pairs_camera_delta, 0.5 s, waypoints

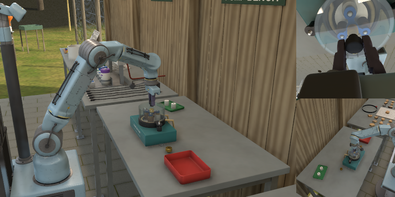R 14 13 1520, 1 95 32, 33 30 -90, 27. Base. Camera 671, -1 -95 -32

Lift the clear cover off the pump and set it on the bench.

position x=-5 y=-59 z=-15 rotation rx=+0.0 ry=+0.5 rz=+0.1 grip=-8
